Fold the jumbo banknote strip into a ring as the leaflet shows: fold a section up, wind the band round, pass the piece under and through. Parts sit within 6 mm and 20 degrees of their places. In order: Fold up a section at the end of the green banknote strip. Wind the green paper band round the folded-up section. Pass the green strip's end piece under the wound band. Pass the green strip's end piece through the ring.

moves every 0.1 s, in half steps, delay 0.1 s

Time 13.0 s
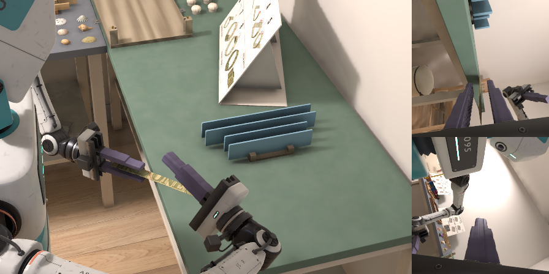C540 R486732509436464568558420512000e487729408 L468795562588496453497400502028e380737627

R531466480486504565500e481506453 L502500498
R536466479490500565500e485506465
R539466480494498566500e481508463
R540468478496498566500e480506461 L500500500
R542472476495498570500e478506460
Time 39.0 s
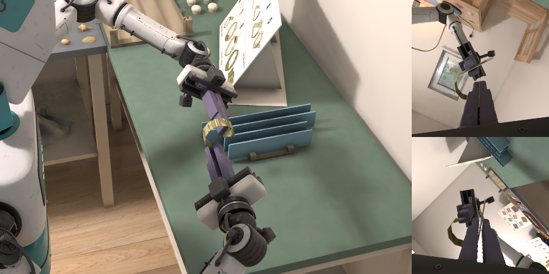C540 R509734515481502598422561484008e471768406 L515727521524503403579557521001e431703613

R500500500
hold
R500500498501500496500
R496500497506498475500 L500500500499500506500
R494500497511496453500 L498502498498500512500
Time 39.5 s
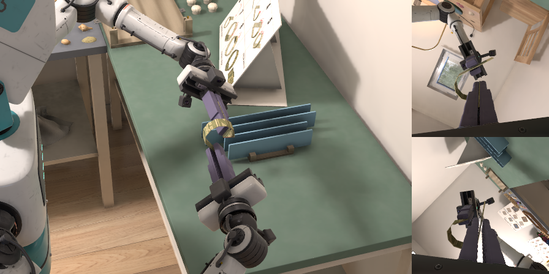C540 R509734515481502598428567485008e471769407 L515727521524503403578559521001e431703612

R498496500513498443500 L498502498498500512500
R504492501513498439500 L500502500497500510500
R504492503514498437500 L500500500497500508500
R506492503512500435500 L498502500499500508500
R504492501512500431500 L496502499498500510500e497504504
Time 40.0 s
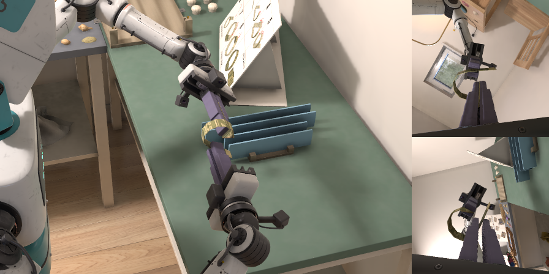C540 R509732515480502598478597494008e471771411 L514728521524503403572566520001e431702612

R500488500514500433500 L498502500498500514500e497508506
L500502500496500514500
R498498500500500502500 L498502500496500514500
R496502497493500535500 L498502500498500512500
R496502497487500559500 L498500500499500508500
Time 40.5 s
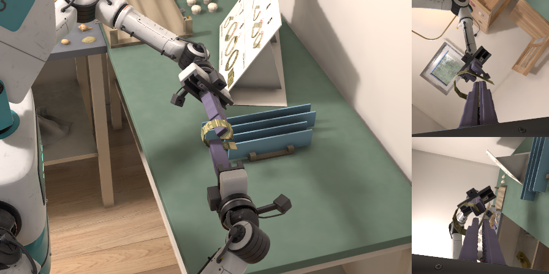C540 R509731515480501598495600498008e471771412 L514728521524504403563575518001e431703613

R496502499486500569500 L498500500499500508500
R496504497486500569500 L498500500499500508500
R499500482489500557500 L498502500498500510500
R501498470491500543500 L498502500496500512500
R501500478494500523500 L498500500497500508500
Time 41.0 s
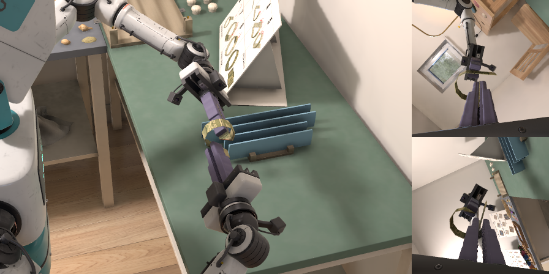C540 R508731512480501598443581487008e470768406 L513729521523504403556581517001e431702613

R501500494
hold
hold
R501500492500500500536 L496506499512508477500
R502500484 L490510498522518451500
R505500479 L484514498529528430500
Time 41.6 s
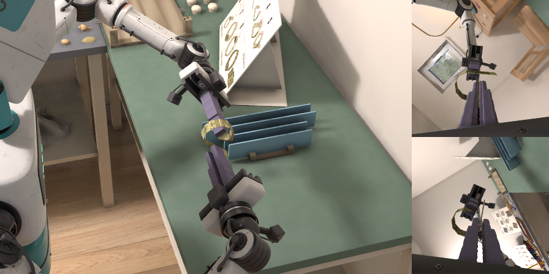C540 R509731510480502598440579486008e470768405 L512729521520507402566573518001e432703612

R506500475500500498500 L480520499535534416500
R504506474501500494500 L480520501534540410500
R503512480502498488500 L480520501532544410500
R499518492500498484500 L481522503528546411500
R495520503499498480500 L483522506526550411500e520488477
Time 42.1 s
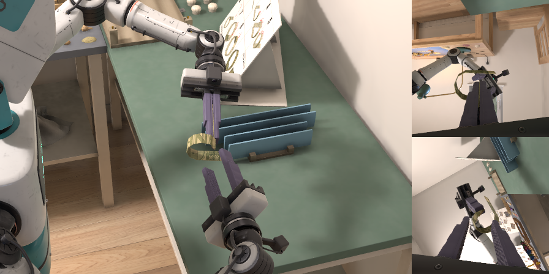C540 R510733504479502598445583486044e468769402 L507735521498529404600497497001e438703607

R495522509499498478500e500502500 L483522506525554413500
R494522511499498480500 L483520504525558415500
R494522511499498480500 L483522506522562418500
R494524513499498478500 L485522508522564422500
R494524513499498478500 L485522508520568424500
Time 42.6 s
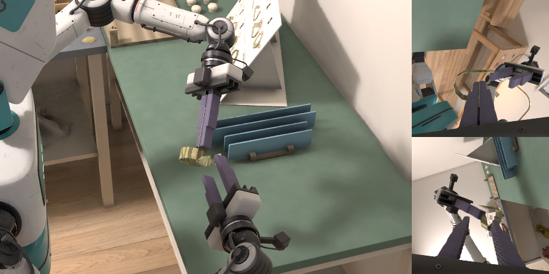C540 R508739506478507597463592485044e468770403 L502741523484558420552436443001e442699601

R494524513499498478500 L485520506519574426500
R494524513499498480500 L487520508521576430500
R494524511499500480500 L486520510522578435500e503474482
R494524511499500478500 L488520510523582439500
R494526513499498478500 L488520510525584441500
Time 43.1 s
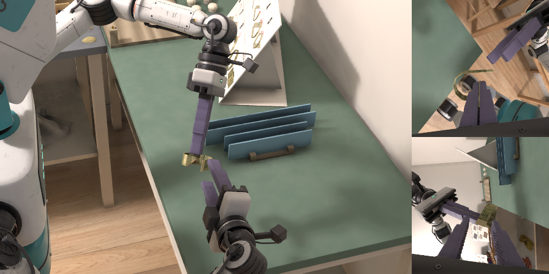C540 R506746510479512597484597484044e467772405 L499747525483583447457446428001e444694596

R494526513499498480500 L490520511524586447500
R494526513499500482500 L490516511525586453500
R494522511498500484500 L493514509526574463500e498478486
R497516508498500488500 L495510507522558473500
R499508504499500492500 L497504504512532486500
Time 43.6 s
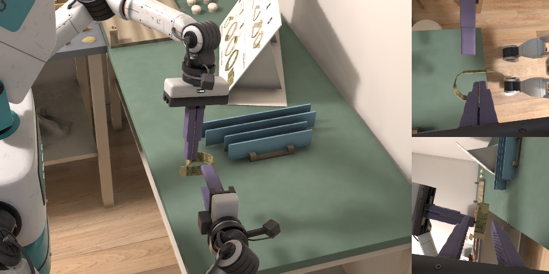C540 R505753513481517597502599483044e465774406 L496751528495597478403490478001e444689593

L498502502
hold
hold
R499504518499492504500
R499508534499486508500
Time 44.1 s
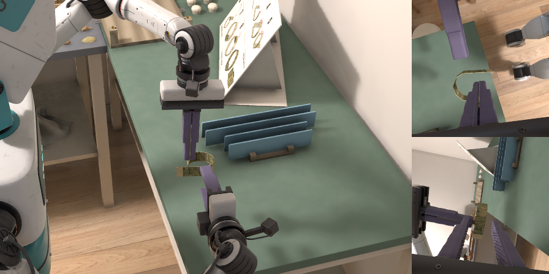C540 R505753514481518597504598483044e466774408 L496752528497598482401495487001e444689593

R496508538499488506500
R493506533
R492504523
R496502516
R499502508
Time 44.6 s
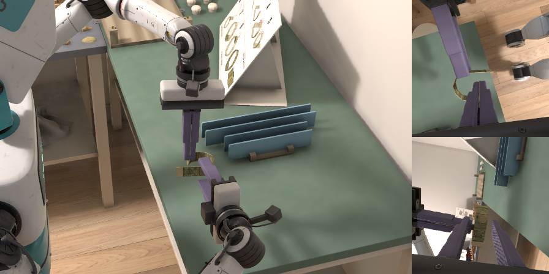C540 R504755523473517595502598483044e469774415 L496752528497598482401495487001e444689593

hold
hold
R500500500500500500477
hold
hold
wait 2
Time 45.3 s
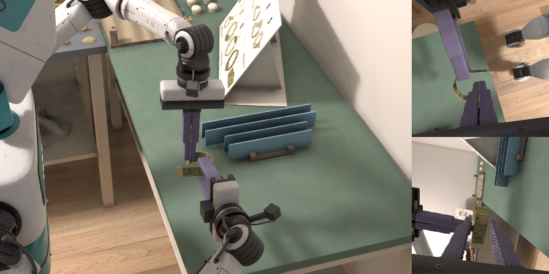C540 R503755523473517595502598483024e469774415 L496752528497598481401495487001e444689593

L500500500500502500500
hold
R500500500500500500496
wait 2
L500500500500500500540
L500500500500500500540
L500500500500500500540
L500500500500500500540
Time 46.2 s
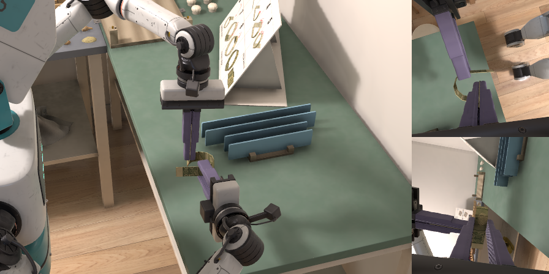C540 R503755523473517595502598483023e469774415 L496752528497598481401495488009e444689593

L500500500500500500533
hold
hold
hold
L503500492500476502500
L505498483501436506500
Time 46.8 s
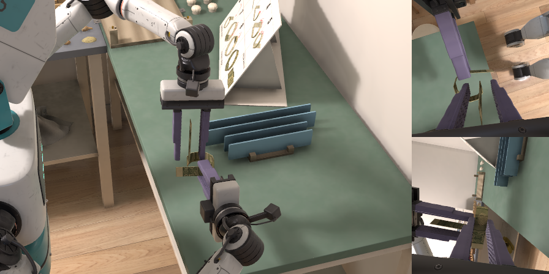C540 R503755523473517595502598483023e469774415 L496752528498598481402494480042e444689593

L506498475503410509500e493468479
L508498475502404510500e492462472
L505508479501424508500
L504526486500464502500
L502530498500498498500
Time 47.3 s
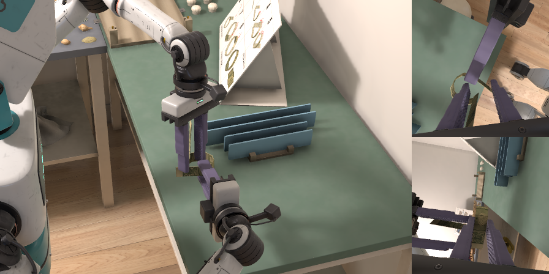C540 R503755523473517595502598483023e469774415 L498754522503599483437489423042e443682587

L502516510501520496500
L504506515501534494500
L507502517501546492500
L503502519502564488500
L487504520502588486500
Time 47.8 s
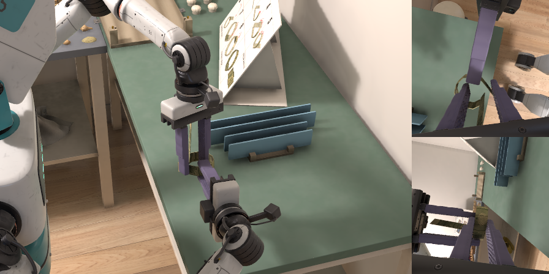C540 R504755523473517595502598483023e469774415 L499756526504598483413495452042e444687591

L480504515504578486500e490514525
L489502508501538492500
hold
hold
hold
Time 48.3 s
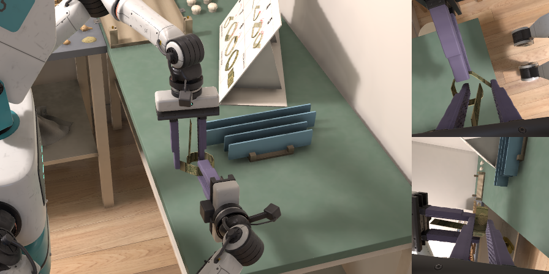C540 R503755523473517595502598483023e469774415 L496757528504598482401501485042e442689595

hold
L500500498500500500460
L500500500500500500460
L500500500500500500460
hold
R498500500 L500500498500500500466
hold
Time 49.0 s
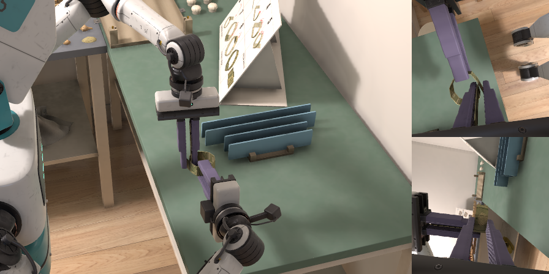C540 R503755523473517595502598483023e469774415 L496757528504598482401501485003e442689595

L500500500500498500500
L500500500500488502500
L498500500499480504500
L498500500500484502500
hold
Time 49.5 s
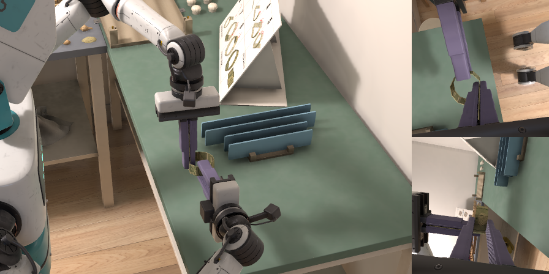C540 R503755523473517595502598483023e469774415 L496757528503598482403499475002e442689595

hold
hold
hold
R500500500500502502510
R500500500500502502507
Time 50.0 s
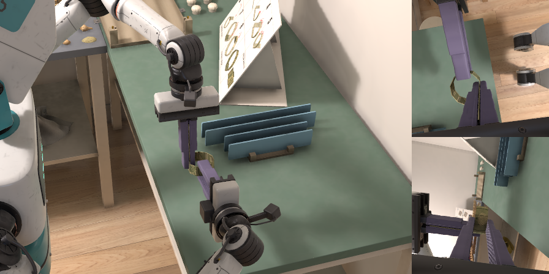C540 R503755523474517595502598483023e469774414 L496757528503598482403499475002e442689595

R500500500500500500500
hold
hold
hold
R490502502500502500500
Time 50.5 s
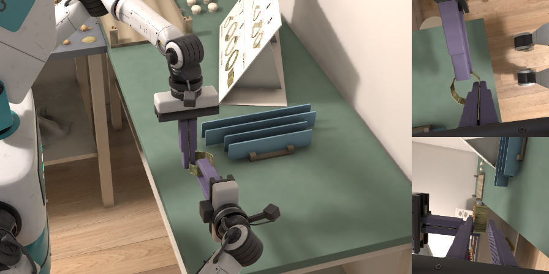C540 R503755523474517595502598483030e469774414 L496757528504598483403499474002e442689595

R468504509499504496500
R462504508499506496500
hold
R496500499
hold
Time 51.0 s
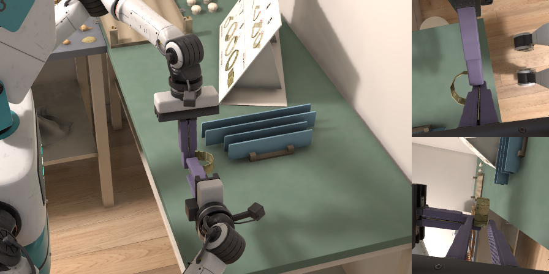C540 R498756525477518596503598482030e466776412 L496757528504598482403499474002e442689595

hold
R500500500500500500489
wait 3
R500500500500500500493
hold
R500500500500498500504
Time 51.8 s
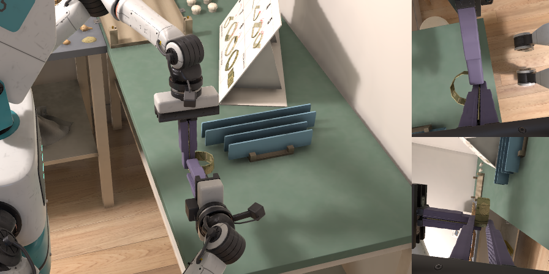C540 R498756525477518596503598482023e466776412 L496757528504598483403499474002e442689595

hold
R500500500500500500500
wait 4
L500500500500500500534
hold
hold
hold
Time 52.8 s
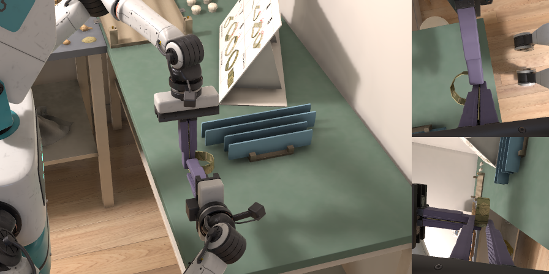C540 R498756525477518596503598482023e466776412 L496757528504598483403499475002e442689595

hold
hold
hold
hold
L498492502500502500500
L491478503500504500500
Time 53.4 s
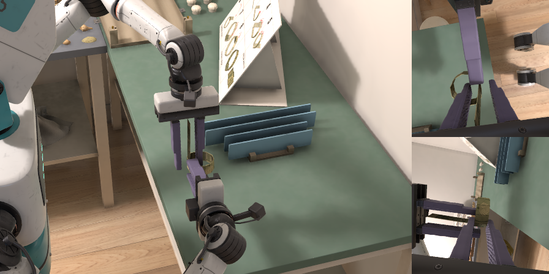C540 R498756525477518596503598482023e466776412 L496757528504598483403499475036e442688595

L485468504500504500500
L484470502
L486478500
hold
hold
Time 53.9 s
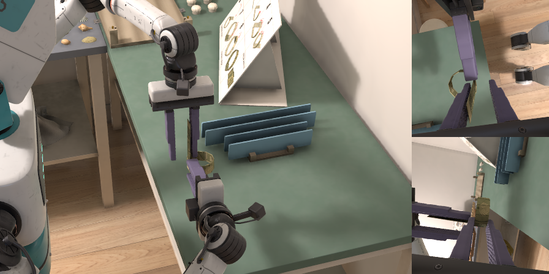C540 R498756525477518596503598482023e466776412 L492750528504598482403499477036e439686596

hold
R500500500501500496500 L494502499500496500500
R500500500500500498500 L490502497500492498500
R500500500492506529500 L496498499
R502498500483510558500 L504496503
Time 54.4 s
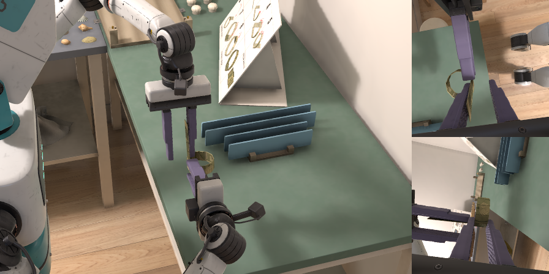C540 R498756525477518596501598482023e466776411 L491750528505598483404500474036e439686596

R502496500489508545500
hold
R500500500500502502500 L500500498
hold
hold
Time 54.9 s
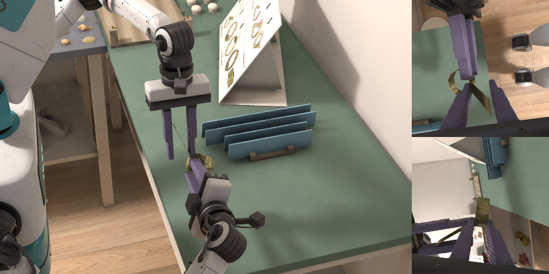C540 R498755525477519596475594476023e467775411 L492750528505598483404500473036e439686596

hold
hold
R500498502487508545500 L506498503
R502496502474516589500 L512498504
R504496501470518603500 L514502504
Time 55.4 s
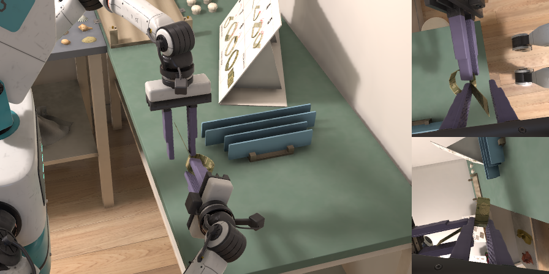C540 R498755525477520595453583471023e469773410 L492750529505598483404500473036e439686596

R506496501470520605500 L514506504
R506496503470520607500 L514506502
R506498503472520605500 L512508502
R506500501472520603500 L508508501
R506500501470520603500 L506506501
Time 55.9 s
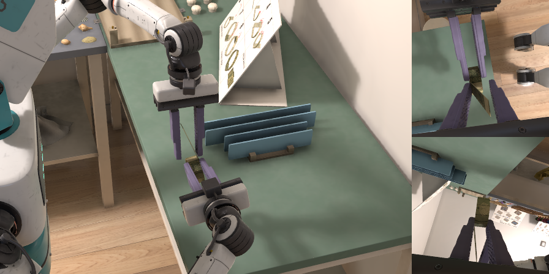C540 R499754526473521594404495473023e473767408 L496751529505598483404500474036e441687595

R506502501470520605500 L506506501
R506504501470522607500 L504508499
R504506501470520605500 L498506498e498494498
R502504498471520601500 L496504497
R502504498474518589500
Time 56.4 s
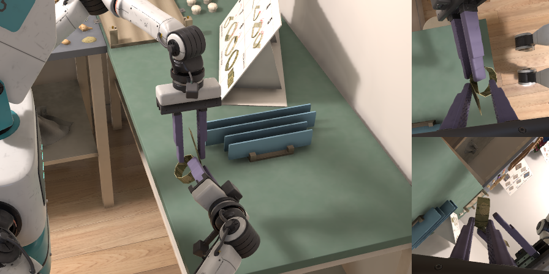C540 R500755526471519594453412503023e475761405 L497753529505598483404500473036e441687595

R502504500479512570500 L500498502
R502502500490506537500 L507486505
R500500500499502506500 L517470511
R498498500504498486500 L523464512499500504500
R500498500505496481500 L523464512499500506500
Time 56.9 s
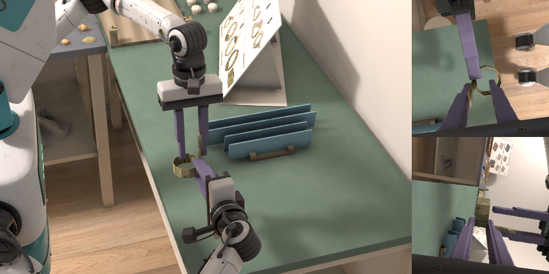C540 R501756526471517594491402515023e475760404 L499749531504598483404500473036e442686593

R500500500 L513480508499502504500
L504494503500502502500
hold
hold
L500500502500500500473
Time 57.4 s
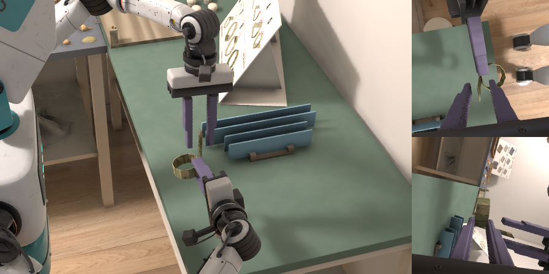C540 R501756526471518594484402513023e475760405 L501745532501598482403497474036e443686592

hold
hold
hold
hold
hold
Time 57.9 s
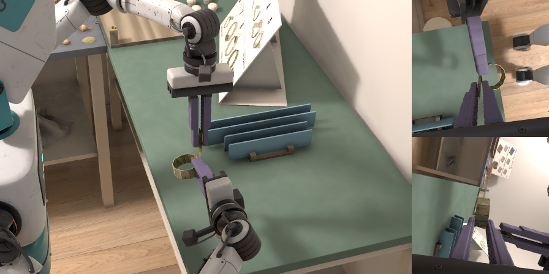C540 R501756526471518594484402513023e475760405 L501745532501598482403497474008e443686592

R500500500500500502500 L502502500500498498500
R500500500493504521500 L510506503502494490500
R500502500485508542500 L515512506505490483500
R500502500481512560500 L519516505507490481500
R500504498477514569500 L524516504507494479500
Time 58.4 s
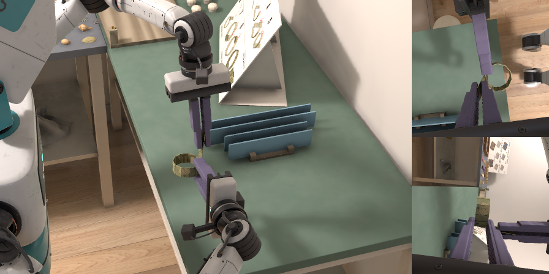C540 R501756526471518594513404523023e476758403 L504747533513598486405508469008e441685594

R498504498477514573500 L524520504508496477500
R498504498477514573500 L520522503508496477500
R498504500477514573500 L516524500506496477500
R496502499477514573500 L512528500506496477500e490490502
R496502497477514573500 L509530497508496477500
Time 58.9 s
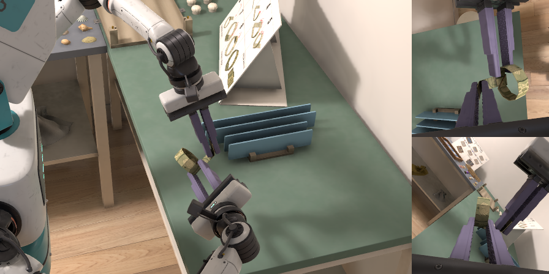C540 R500757525471518594575443534023e477753401 L510754533535594493411530466008e438683595

R496502497477512569500 L503526494507496479500
R498502500485508542500 L501516496
R500500500496502512500 L500502500500500502500
R502498500504496484500 L499484506492504527500
R502500500511494467500 L499468508484508554500
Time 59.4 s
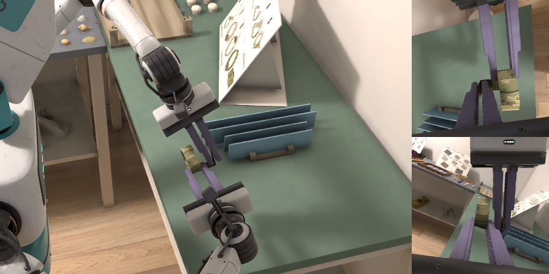C540 R500757525470518594589469534023e478751400 L510756533536593494412532466008e438683595

R502500500508496473500 L498472502483510546500
R500502500504498488500 L497488495491506521500
hold
hold
R502498500504498488500 L493480503500502502517
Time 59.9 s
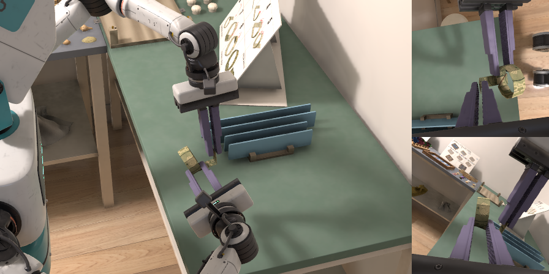C540 R500757525470518594583457535023e477752400 L509752533514598485406509468008e443687592

R502498500508494471500 L487456506497502506500
R502498502519488444500 L498442512497502508500
R502498502526484419500 L514448516497502510500
R504498501527484413500 L530478513497502510500
R502496502527484417500 L533508509499500508500
